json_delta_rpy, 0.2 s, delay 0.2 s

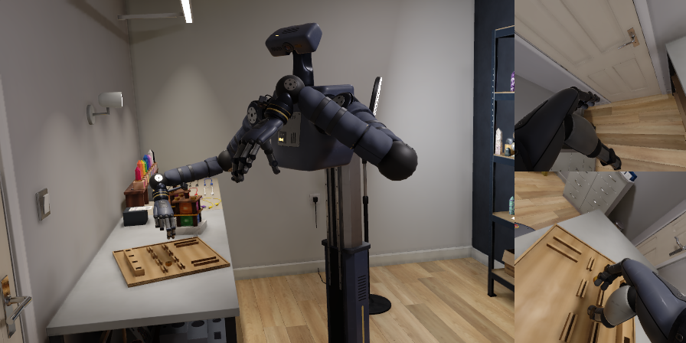R 404 -436 106, 0 1 -100, 26 97 1, 35, tips 16 21 124, 24 72 125, 7 72 125, -10 40 66, -21 39 59. L 457 319 436, 0 0 -100, -100 0 0, 96, tips 15 12 123, 21 -106 124, 4 -106 125, -13 -107 122, -28 -104 102. Base. Camera 1071 1307 625, -52 -84 -16, -84 54 -6

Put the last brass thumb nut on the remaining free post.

{"right": {"position": {"x": 15.0, "y": 27.4, "z": -15.3}, "rotation": {"roll": 0.0, "pitch": 0.1, "yaw": 6.9}}}
